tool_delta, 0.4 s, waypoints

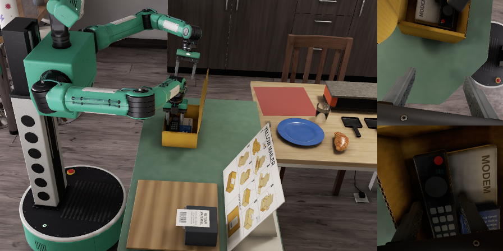R -16 1167 1653, 0 100 1, 100 0 -6, 53. L 21 1026 1854, -15 91 -40, -99 -12 9, 70. Base. Camera 1208, 2 58 81, 100 -4 0

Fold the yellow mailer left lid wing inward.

R500501490499500501499 L500500500500500499500 B500500500
